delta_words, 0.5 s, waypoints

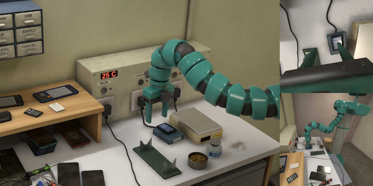R 106 822 1462, 0 100 0, 77 -1 63, 65. Camera 910, 2 45 89, 100 -6 0

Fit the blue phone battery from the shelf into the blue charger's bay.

R left 11 up 5 near 4 tipaway 0 open 45
